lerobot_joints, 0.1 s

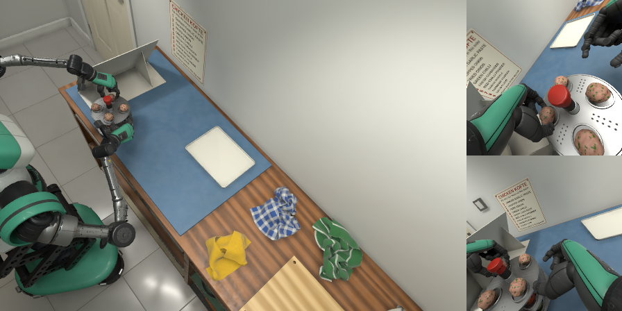R joints 56 34 -45 126 30 -67 104, 518 38 175, 21 83 -52, 97 -25 0, 30, tips 15 16 124, 15 78 126, 6 43 74, -10 40 66, -21 39 59. L joints 132 59 -113 103 97 -55 16, 565 201 162, 0 0 -100, -88 47 0, 20, tips 15 -21 124, 15 -70 126, 7 -43 69, -10 -41 61, -22 -40 56. Torso joints 206. Base. Camera 226 -820 1354, 42 31 -85, 74 -65 13
{"right_j1.pos": 55.8, "right_j2.pos": 33.6, "right_j3.pos": -45.1, "right_j4.pos": 126.0, "right_j5.pos": 30.3, "right_j6.pos": -66.7, "right_j7.pos": 103.9, "right_grip.pos": 31, "right_thumb_x.pos": 15.2, "right_thumb_y.pos": 15.9, "right_thumb_z.pos": 124.3, "right_index_x.pos": 15.1, "right_index_y.pos": 77.6, "right_index_z.pos": 125.6, "right_middle_x.pos": 5.8, "right_middle_y.pos": 43.2, "right_middle_z.pos": 74.2, "right_ring_x.pos": -9.8, "right_ring_y.pos": 40.4, "right_ring_z.pos": 66.1, "right_little_x.pos": -21.1, "right_little_y.pos": 39.4, "right_little_z.pos": 59.5, "left_j1.pos": 131.5, "left_j2.pos": 58.9, "left_j3.pos": -113.1, "left_j4.pos": 102.9, "left_j5.pos": 96.8, "left_j6.pos": -54.9, "left_j7.pos": 16.1, "left_grip.pos": 21, "left_thumb_x.pos": 14.9, "left_thumb_y.pos": -21.2, "left_thumb_z.pos": 124.3, "left_index_x.pos": 15.0, "left_index_y.pos": -69.9, "left_index_z.pos": 125.5, "left_middle_x.pos": 6.7, "left_middle_y.pos": -43.4, "left_middle_z.pos": 69.4, "left_ring_x.pos": -10.2, "left_ring_y.pos": -40.8, "left_ring_z.pos": 61.4, "left_little_x.pos": -21.6, "left_little_y.pos": -40.1, "left_little_z.pos": 55.6, "t1.pos": 206.5, "forward.pos": 0.0, "left.pos": 0.0, "turn_left.pos": 0.0}

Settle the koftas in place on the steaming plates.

{"right_j1.pos": 57.9, "right_j2.pos": 35.8, "right_j3.pos": -44.8, "right_j4.pos": 121.4, "right_j5.pos": 39.9, "right_j6.pos": -59.9, "right_j7.pos": 96.1, "right_grip.pos": 31, "right_thumb_x.pos": 15.4, "right_thumb_y.pos": 16.0, "right_thumb_z.pos": 124.3, "right_index_x.pos": 15.0, "right_index_y.pos": 77.5, "right_index_z.pos": 125.6, "right_middle_x.pos": 5.7, "right_middle_y.pos": 43.3, "right_middle_z.pos": 74.3, "right_ring_x.pos": -9.8, "right_ring_y.pos": 40.5, "right_ring_z.pos": 65.8, "right_little_x.pos": -20.8, "right_little_y.pos": 39.4, "right_little_z.pos": 59.6, "left_j1.pos": 131.6, "left_j2.pos": 58.9, "left_j3.pos": -113.1, "left_j4.pos": 102.9, "left_j5.pos": 96.9, "left_j6.pos": -55.0, "left_j7.pos": 16.1, "left_grip.pos": 6, "left_thumb_x.pos": 15.0, "left_thumb_y.pos": -24.4, "left_thumb_z.pos": 124.6, "left_index_x.pos": 15.3, "left_index_y.pos": -66.2, "left_index_z.pos": 125.7, "left_middle_x.pos": 6.7, "left_middle_y.pos": -43.4, "left_middle_z.pos": 69.3, "left_ring_x.pos": -10.4, "left_ring_y.pos": -41.0, "left_ring_z.pos": 61.3, "left_little_x.pos": -21.2, "left_little_y.pos": -40.0, "left_little_z.pos": 55.4, "t1.pos": 206.0, "forward.pos": 0.1, "left.pos": -0.1, "turn_left.pos": 0.0}
